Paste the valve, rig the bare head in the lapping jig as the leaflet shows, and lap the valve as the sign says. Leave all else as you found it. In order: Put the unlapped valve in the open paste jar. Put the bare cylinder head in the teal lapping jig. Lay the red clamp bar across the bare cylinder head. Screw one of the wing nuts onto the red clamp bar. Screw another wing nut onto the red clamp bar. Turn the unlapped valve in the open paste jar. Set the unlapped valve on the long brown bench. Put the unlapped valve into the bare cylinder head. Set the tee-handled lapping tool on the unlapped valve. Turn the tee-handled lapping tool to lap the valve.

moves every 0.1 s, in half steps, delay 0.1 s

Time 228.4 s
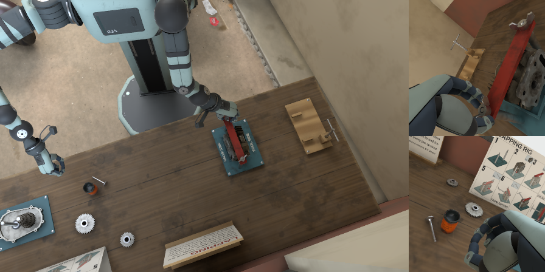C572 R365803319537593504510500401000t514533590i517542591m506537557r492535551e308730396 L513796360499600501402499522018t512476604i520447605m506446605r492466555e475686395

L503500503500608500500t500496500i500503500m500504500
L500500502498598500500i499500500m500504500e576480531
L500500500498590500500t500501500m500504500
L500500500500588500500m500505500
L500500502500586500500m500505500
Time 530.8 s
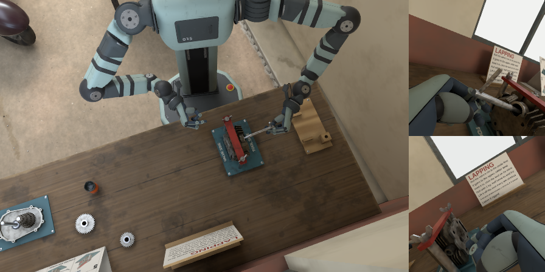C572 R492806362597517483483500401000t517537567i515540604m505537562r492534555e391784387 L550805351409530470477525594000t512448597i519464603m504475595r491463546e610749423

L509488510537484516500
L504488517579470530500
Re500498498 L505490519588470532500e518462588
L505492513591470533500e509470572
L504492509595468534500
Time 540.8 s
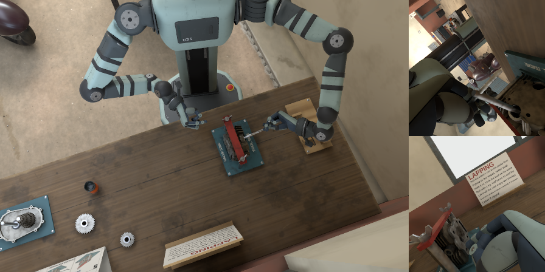C572 R492806362597517483483500401000t517537567i515540604m505537562r492534555e391784387 L547797351409528471527490404000t512448597i518464603m504475595r491463547e598737402

hold
L512500507500498498500
L509500512469508489500
L507498521428522475500
L507502527399530465500
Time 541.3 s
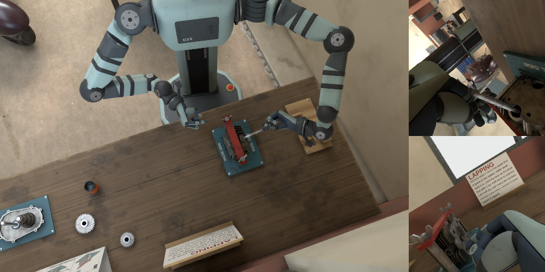C572 R492806362597517483483500401000t517537567i515540604m505537562r492534555e391784387 L546797352409528470520467408000t512448597i518464603m504475595r491463547e599731404

L509508527390534461500t507480485
L512514524390534461500
L515518519390534461500
L518520516389534459500e531492575
L519522512389534459500t507480484
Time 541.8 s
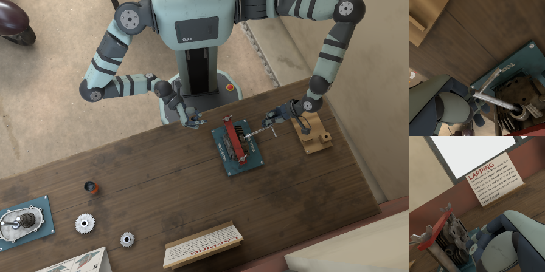C572 R492806362597516484483500401000t517537567i515540604m505537562r492534555e391784387 L546799356409528470481407468000t512448597i518464603m504475595r491463547e602718415

L520522507390534461500
L521522501392532463500
L522520497394530464500t507480485
L521516493397530466500
L522514490399528465500
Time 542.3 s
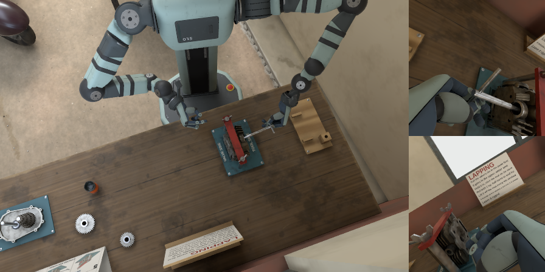C572 R492806362597517483483500401000t517537567i515540604m505537562r492534555e391784387 L548804356409529471459434563000t512448597i518464603m504475595r491463546e611731433

L524510488406524468500t507480484
L523506486410524469500
L521498486406526468500
L517492487400528469500
L514490497447512486500
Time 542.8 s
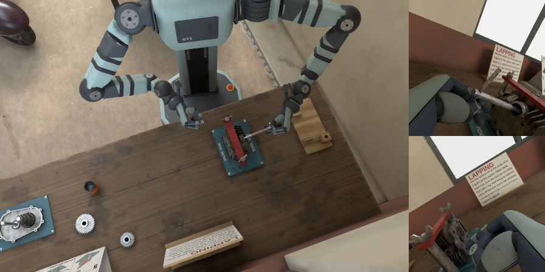C572 R492806362597517483483500401000t517537567i515540604m505537562r492534555e391784387 L549805351410531470473515595000t512448597i518464603m504475595r491463546e611745427

L510490508523490511500
L506488517573474527500
L505488519586470530500
L506492515586470530500e510468574
L504492509590470531500i495515490
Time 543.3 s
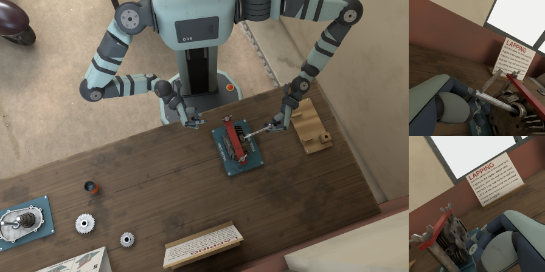C572 R492806363597516484483500401000t517537567i515540604m505537562r492534555e391784387 L549804354409530470461472588000t512448597i518464603m504475595r491463546e613741436

L506492507595468534500
L506488507601466533500
L507488504605464534500i496513492
L509488502607462533500
L510488500610462535500
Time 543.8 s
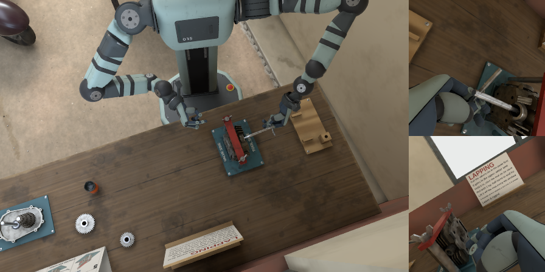C572 R492806362597517483483500401000t517537567i515540604m505537562r492534555e391784387 L547802355409529471465408519000t512448597i518465602m504475595r491463546e607722426

L512488497611462534500
L511488495614460536500
L513492495614460536500
L515494492614462536500
L515496492614462536500i496514492
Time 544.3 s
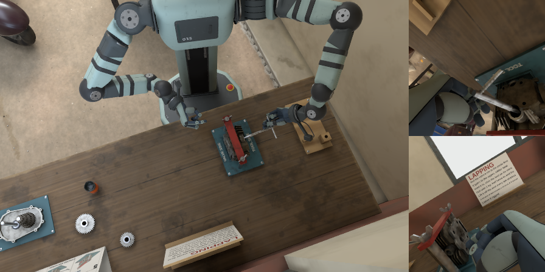C572 R492806362597517483483500401000t517537567i515540604m505537562r492534555e391784387 L546798354409529471498426433000t512448597i518465602m504475595r491463547e600720411

L515496492614462536500
L512496499574474523500
L508498515489500497500i495515490
L504500526421522474500
L507506529394532464500
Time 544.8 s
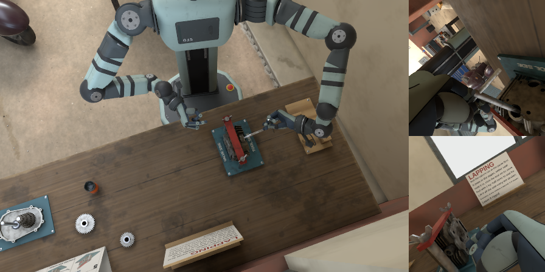C572 R492806362597517483483500401000t517537567i515540604m505537562r492534555e391784387 L546797352409529470518463409000t512448597i518464602m504475595r491463547e599732403

L512512524390534461500i496514492
L515518521390534461500i496513492e523460568
L516520517390534461500e530488573
L519522512389534459500i495515491
L520522507390534461500
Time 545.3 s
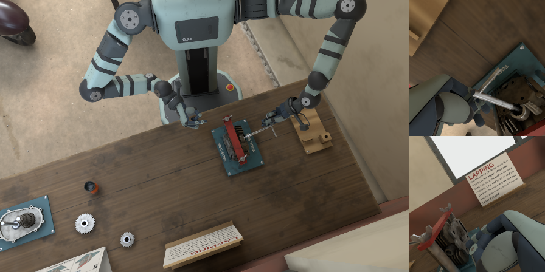C572 R492806362597517484483500401000t517537567i515540604m505537562r492534555e391784387 L546800356409529470476405482000t512448597i518465602m504475595r491463547e603718418

L521522503390532463500
L522520499392530465500t507480485
L521518495394530464500
L522516490399528465500
L524510488403524466500
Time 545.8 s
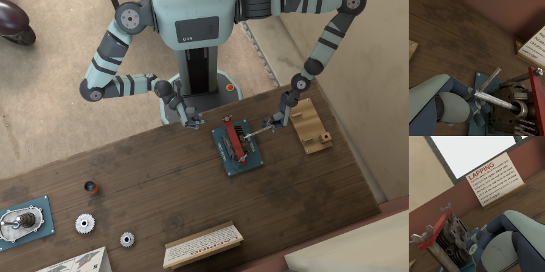C572 R492806363597517483483500401000t517537567i515540604m505537562r492534555e391784387 L548804355409529471460444572000t513448597i519463603m504475595r491463546e612735436

L521506486410524469500t507480484
L521500486406526470500
L519494487397530468500
L515490492411524473500
L513492501449512486500
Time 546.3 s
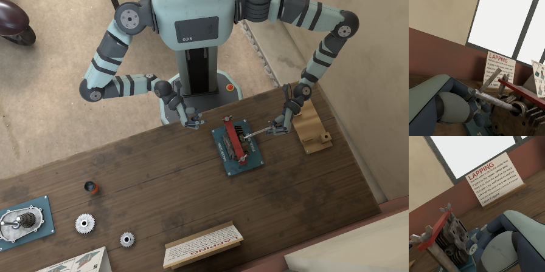C572 R492806362597517483483500401000t517537567i515540604m505537562r492534555e391784387 L550805351409530470479528594000t513448597i519463603m504475595r491463546e610748424

hold
L512494505
hold
L512494505518492508500
L511494510554480520500
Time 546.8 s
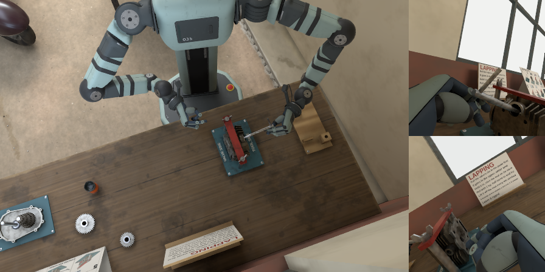C572 R492806362597517483483500401000t517537567i515540604m505537562r492534555e391784387 L550805351410530469482540590000t513448597i519463603m504475595r491463546e608752420

L506492515579472530500
L504492517586470532500
Re500498498 L506492515586472530500e513466577
L505492511590470531500e504468550
L504490509595468534500e496448507
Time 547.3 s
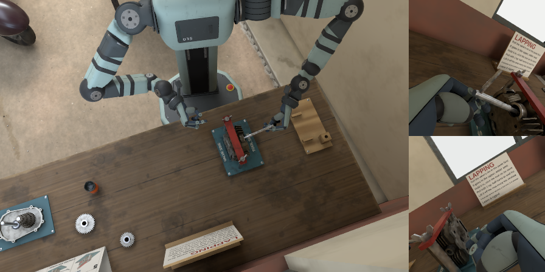C572 R492806363597517484483500401000t517537567i515540604m505537562r492534555e391784387 L549804354409530470461468586000t513448597i519463603m504475595r491463546e613741435

L506488507599466535500e483420463
L507488504603464532500e470408437
L509488502607464533500e461418427
L508486500610462535500e459440426
L510486498612460536500
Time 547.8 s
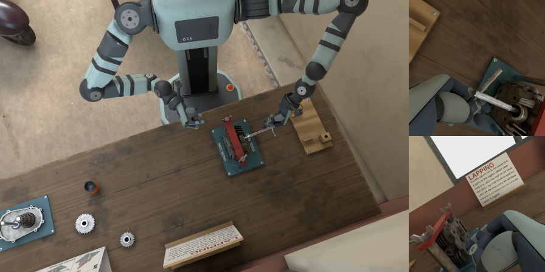C572 R492806362597517483483500401000t517537567i515540604m505537562r492534555e391784387 L547801355409529471466407513000t513448597i519463603m504475595r491463546e608723427

L511488495614460536500
L513490495614462536500
L515494492612462536500
L515496492612462536500
L515496492614462536500
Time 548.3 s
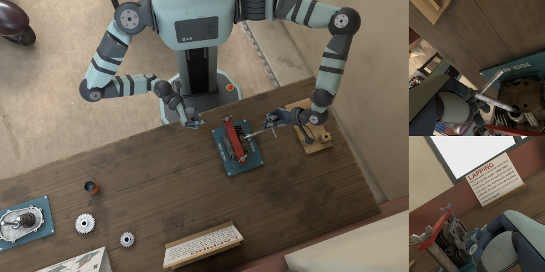C572 R492806362597517483483500401000t517537567i515540604m505537562r492534555e391784387 L546797353409529471510445417000t512449597i518464603m504475595r491463547e599726405

L514496497589470527500
L509496510509494502500
L506500523433518477500
L505504530394532464500
L511510526390534461500
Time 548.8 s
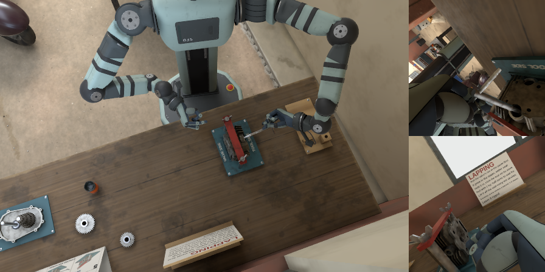C572 R492806362597517483483500401000t517537567i515540604m505537562r492534555e391784387 L546797354409529470507440420000t513448597i519464603m504475595r491463547e600724408

L514516521390534461500
L516520517390534461500e528482571
L517522512387534460500t507480485e535510576
L521522509390534461500e540536577
L521522503392532463500e541562576
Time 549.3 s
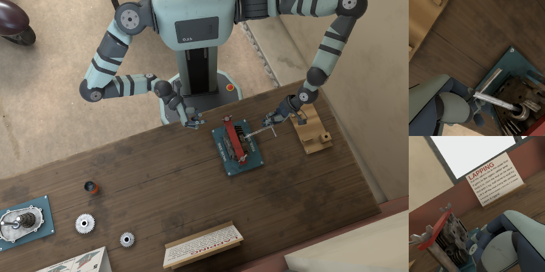C572 R492806362597517484483500401000t517537567i515540604m505537562r492534555e391784387 L546801356409528470467406510000t512448597i519464603m504475595r491463547e607721425

L522522499394530462500e540588577
L521518495394530464500
L520516491397530466500
L522512488403526466500
L522508488408524469500
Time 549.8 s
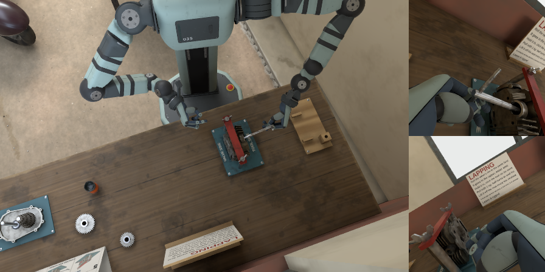C572 R492806363597517483483500401000t517537567i515540604m505537562r492534555e391784387 L548805355409529471461457581000t513448597i519464603m504475595r491463546e613738437

L521502486408524469500
L519496487399528467500
L515490492420522476500
L511488503490500500500
L507488513555478521500
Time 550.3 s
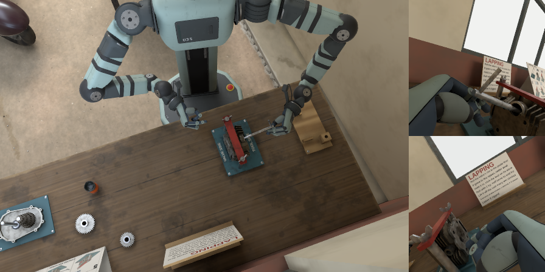C572 R492806362597517483483500401000t517537567i515540604m505537562r492534555e391784387 L550805351409530470479530593000t513448597i519464603m504475595r491463546e610750422

L505488519581470529500
L504492517586470530500
L505492511588470532500e505470554
L504492509593468533500
L506490507599466533500
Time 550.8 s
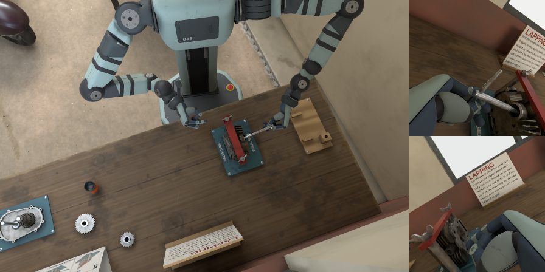C572 R492806363597517483483500401000t517537567i515540604m505537562r492534555e391784387 L548804354409529470459455579000t512449597i519464603m504475595r491463546e613740437

L505488505603466534500
L507486502605464534500
L508486500610462535500
L510486500611460534500
L512488497612462536500
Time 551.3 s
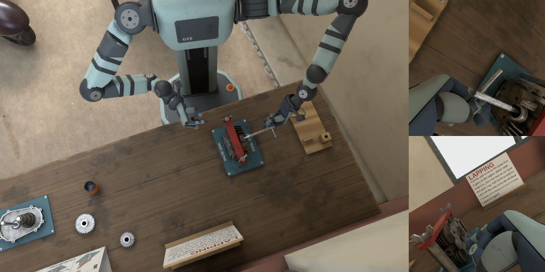C572 R492806362597517483483500401000t517537567i515540604m505537562r492534555e391784387 L547801355409529471471404496000t512449597i519464603m504475595r491463546e606721424

L513490495612462536500
L515492492614462536500
L515494492614462536500
L515496492614462536500
L513496495598466531500
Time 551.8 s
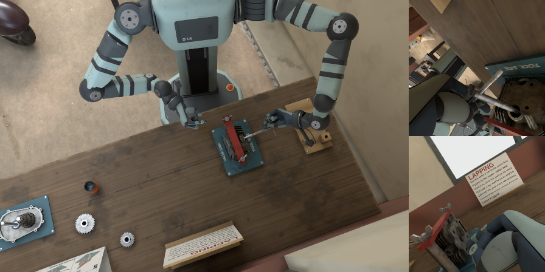C572 R492806362597517483483500401000t517537567i515540604m505537562r492534555e391784387 L546797353409529471512451414000t512449597i519464603m504475595r491463547e599725406

L510496508524490506500
L507498521446514480500
L505504528401528467500
L509510527390534463500
L514516521388536462500e521450567
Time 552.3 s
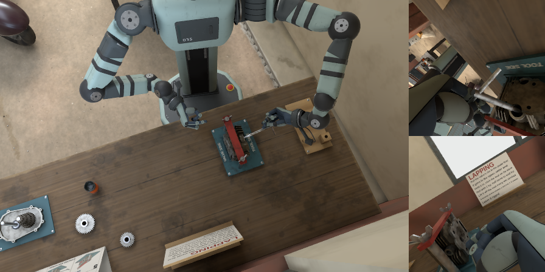C572 R492806362597517483483500401000t517537567i515540604m505537562r492534555e391784387 L546797354409529470505436424000t512448597i519464603m504475595r491463547e599725407

L517520518389534459500e528478573
L518522514389534459500t507480484
L519522510390534461500
L520522505390532463500
L521522501392532463500
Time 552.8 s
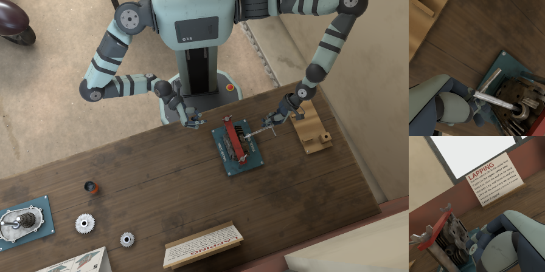C572 R492806362597516484483500401000t517537567i515540604m505537562r492534555e391784387 L546802356409529471466407516000t513448597i519464603m504475595r491463547e606721424

L521518495396530464500
L520516491401528465500
L522512488406526468500
L522508488408524469500
L521504486408524471500
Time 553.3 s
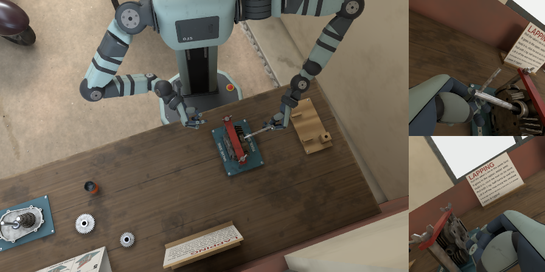C572 R492806363597517483483500401000t517537567i515540604m505537562r492534555e391784387 L549805354409530471462467586000t513448597i519464603m504475595r491463546e613740436

L519498487402528469500
L516492488400528469500
L509492494429518480500
L500496498469508493500
L494498499
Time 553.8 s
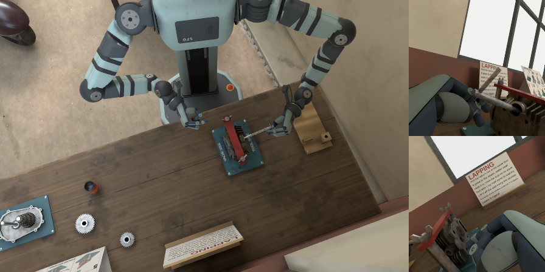C572 R492806362597517483483500401000t517537567i515540604m505537562r492534555e391784387 L550805350410530469482539590000t513448597i519464603m504475595r491463546e608752420

L490500500
L487500499
hold
hold
hold
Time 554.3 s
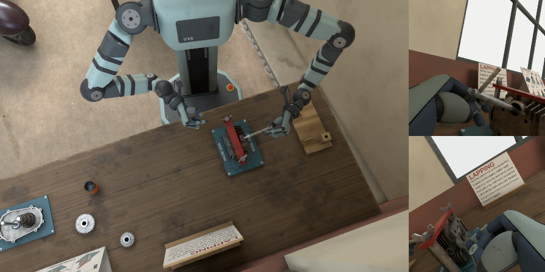C572 R493806362597517484483500401000t517537567i515540604m505537562r492534555e391784387 L548806350410530469482541590000t513448597i519464603m504475595r491463546e608753418

L505494505
L512492507
L515492509
L512492507505498503500
L511492510536486514500
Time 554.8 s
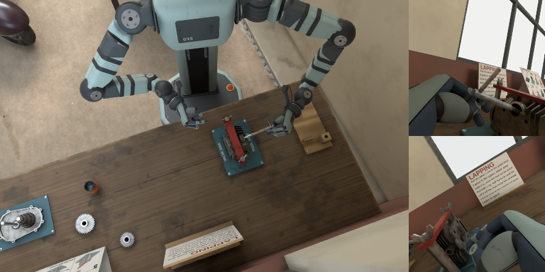C572 R492806362597517483483500401000t517537567i515540604m505537562r492534555e391784387 L550805350410530469482539590000t513448597i519464603m504475595r491463546e608752420

L508490515572474525500
Re498498499 L504490517588470532500e524446591
L504492517591470533500
L503492514591470533500
L502492510595468534500
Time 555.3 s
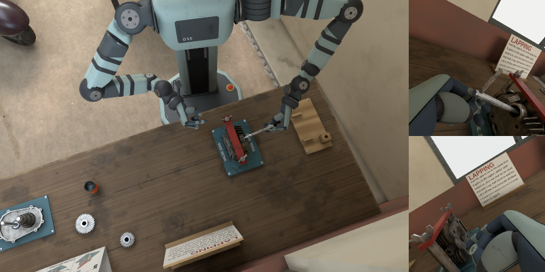C572 R492806363597517483483500401000t517537567i515540604m505537562r492534555e391784387 L549804353410530470461473588000t512449597i519464603m504475595r491463546e613742435

L504490507599466533500
L505488505603466534500
L507488502605464534500
L509486502610462535500
L510486500611462534500
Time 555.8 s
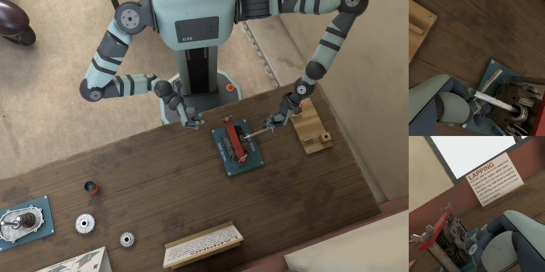C572 R492806362597517483483500401000t517537567i515540604m505537562r492534555e391784387 L547802355409529471464408519000t512448597i519464603m504475595r491463546e608724428

L512488497612462536500
L513490495612460536500
L515492492614460536500
L515494492614462536500
L515496492614462536500
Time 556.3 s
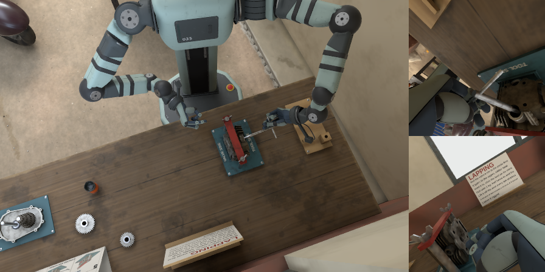C572 R492806362597517483483500401000t517537567i515540604m505537562r492534555e391784387 L546798353409529471503433426000t512449597i519464603m504475595r491463547e600722409

L515496494605466532500
L512496505533488510500
L507498521451512483500
L505502530401528467500
L507508529392534463500e514428558
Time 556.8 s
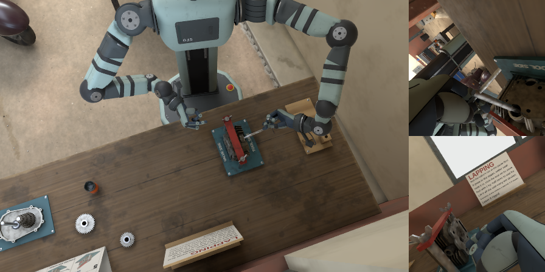C572 R492806362597517483483500401000t517537567i515540604m505537562r492534555e391784387 L546797353409529470514454412000t513448597i519464603m504475595r491463547e599730404

L514514521390534461500e521450567
L517520518390534461500t507480485e526474572
L518522514390534461500e533498574
L519522512389534459500
L520522505390532461500t507480484
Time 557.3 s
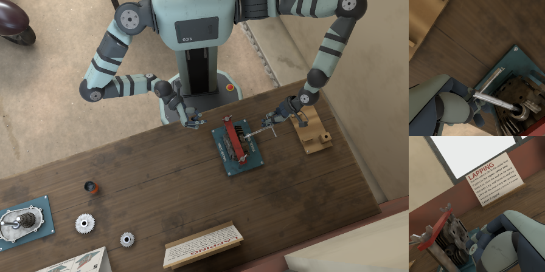C572 R492806362597516483483500401000t517537567i515540604m505537562r492534555e391784387 L546801356409529470472404493000t512448597i519464603m504475595r491463547e604720421

L521522501392532463500
L521518495396530464500
L521516493401528465500t507480485
L522512490404526468500
L522510488408524469500
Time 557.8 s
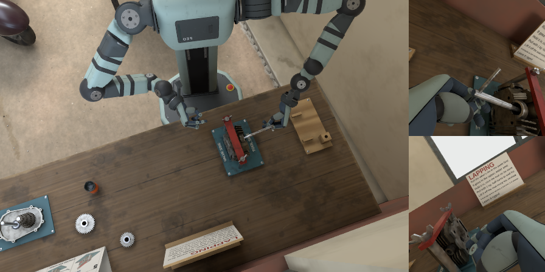C572 R492806362597517483483500401000t517537567i515540604m505537562r492534555e391784387 L548805355409529471459451577000t513448597i519464603m504475595r491463546e613737437

L521506486410524469500t507480484
L519498487402528469500
L518490489402528469500
L512488499460508489500
L509488510537484516500
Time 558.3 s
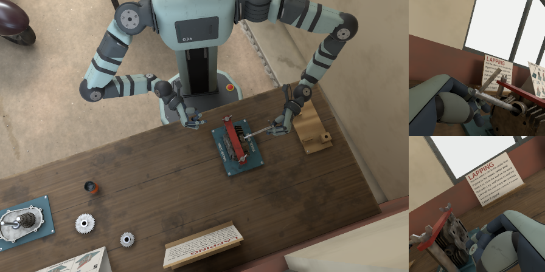C572 R492806362597517483483500401000t517537567i515540604m505537562r492534555e391784387 L550805351410530470479531593000t513448597i519464603m504475595r491463546e610749423

L505488519581472529500
Re498498499 L505490519588470532500e518462588
L505492513591468533500
L504492509595468534500
L504490507599466533500
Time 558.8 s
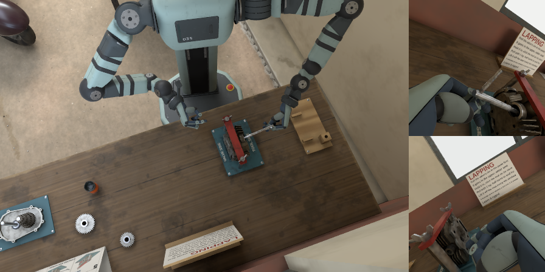C572 R492806363597517483483500401000t517537567i515540604m505537562r492534555e391784387 L548804354409530470459458581000t512449597i519464603m504475595r491463546e613741437

L506488507603466534500
L507488504605464534500
L509488502607462533500
L510486500611462534500
L512486497614460536500
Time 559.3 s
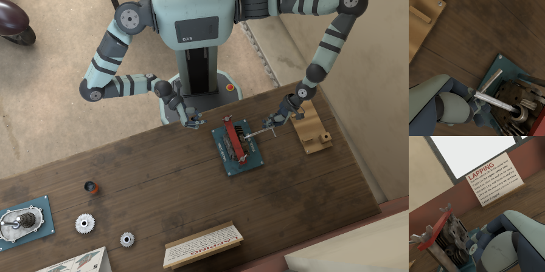C572 R492806362597517483483500401000t517537567i515540604m505537562r492534555e391784387 L547801355409529471469405501000t512449597i519464603m504475595r491463546e607722425

L513490495614460536500
L515492492612462536500
L515494492612462536500
L515496492614462536500
L515496492611462534500
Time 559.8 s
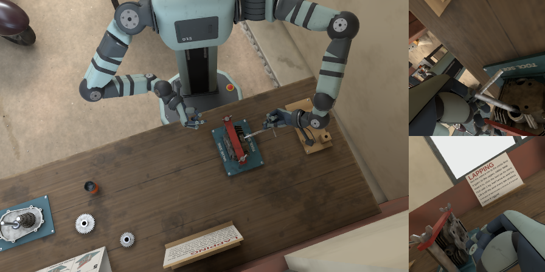C572 R492806362597517483483500401000t517537567i515540604m505537562r492534555e391784387 L546797353409529471510447416000t512449597i518464603m504475595r491463547e599725406

L514498499578472524500
L513500503536486512500
L512500507
hold
L512500507500500498500
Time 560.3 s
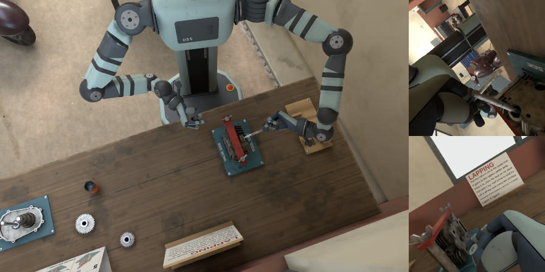C572 R492806362597517483483500401000t517537567i515540604m505537562r492534555e391784387 L547797351409529470528491404000t512448597i519464603m504475595r491463547e598738401

L510500514466510488500
L505498521423522474500
L507502527396530464500
L509508527390534461500
L512514524390536461500e518446564
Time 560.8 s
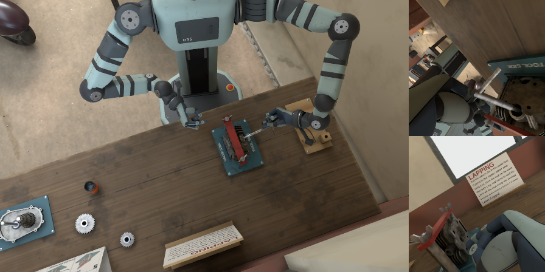C572 R492806362597517483483500401000t517537567i515540604m505537562r492534555e391784387 L546797354409528470507438421000t513448597i519464603m504475595r491463547e600726407

L515518519389534459500t507480485e526474572
L518522514389534459500
L519522512390534461500
L520522505390534461500
L521522501392532463500
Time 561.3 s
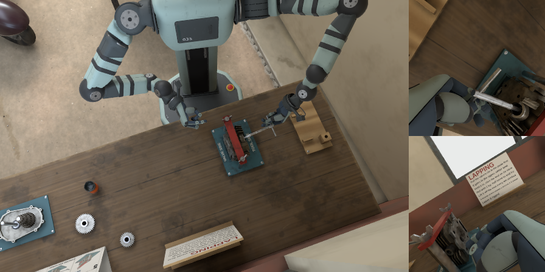C572 R492806362597516483483500401000t517537567i515540604m505537562r492534555e391784387 L547802356409529471465409522000t512448597i519464603m504475595r491463547e608724428

L522518497396530464500
L521516493399528465500
L522514490403526466500
L522510488408524469500
L522506488410524471500
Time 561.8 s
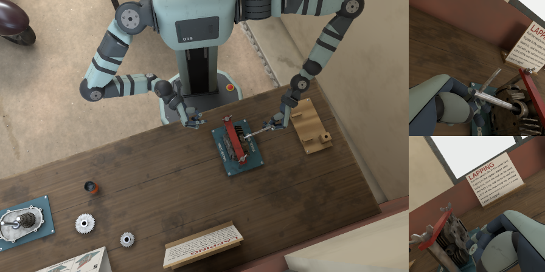C572 R492806363597517483483500401000t517537567i515540604m505537562r492534555e391784387 L548805354409530471461465585000t513448597i519464603m504475595r491463546e613740437

L519498487404528468500
L517492487399528467500
L514488499453512487500
L509490510530486513500
L506488517578470530500
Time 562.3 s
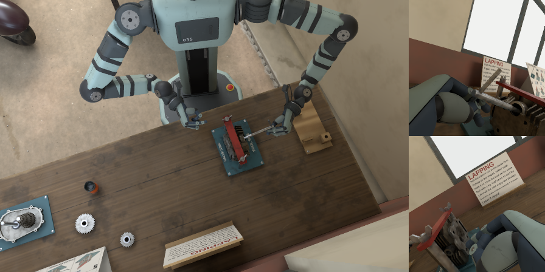C572 R492806362597517483483500401000t517537567i515540604m505537562r492534555e391784387 L550805351410530470477525594000t512449597i519464603m504475595r491463547e610749423

L505490519589468534500
L503492514591470533500e509470568
L504492509594470532500
L504490509599468533500
L506488507603464532500
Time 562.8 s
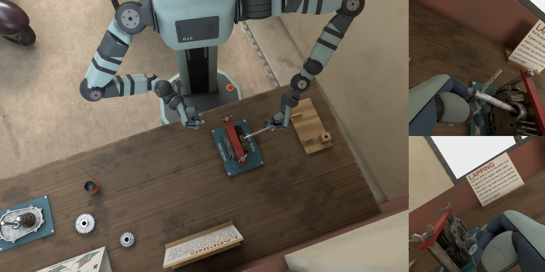C572 R492806363597517483483500401000t517537567i515540604m505537562r492534555e391784387 L548803354409529470459444572000t512449597i519464603m504475595r491463546e613739438

L507488504605462534500
L508488500608462535500
L510486500610462535500
L510486498612462536500
L511490495614462536500
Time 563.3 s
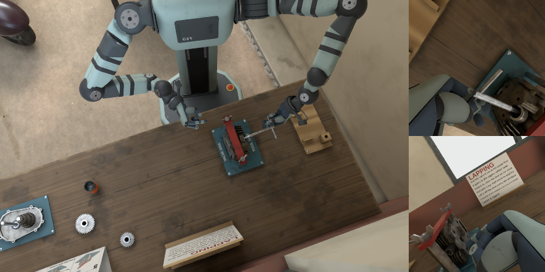C572 R492806362597517483483500401000t517537567i515540604m505537562r492534555e391784387 L547800355409529471475405482000t512449597i519464603m504475595r491463547e605720421

L513492493614462536500
L515494492614462536500t507479484
L515494492614460536500
L515496492610462535500
L511496503549482517500
